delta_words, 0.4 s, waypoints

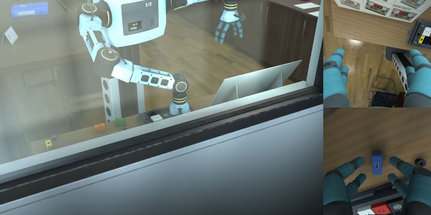R 53 910 1367, 0 100 0, -100 0 -2, 43, tips 19 -30 131, 19 29 131, -19 29 131, -19 -30 131. L 304 628 1722, 0 100 0, -81 0 -59, 112, tips 19 66 131, 19 -66 131, -19 -66 131, -19 66 131. Base. Camera 966, -1 51 86, 100 3 0

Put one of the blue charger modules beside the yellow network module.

R down 15 away 1 ccw 1 close 11t500506500i500495500m500495500r500505500 L right 0 tipaway 0 B500500500
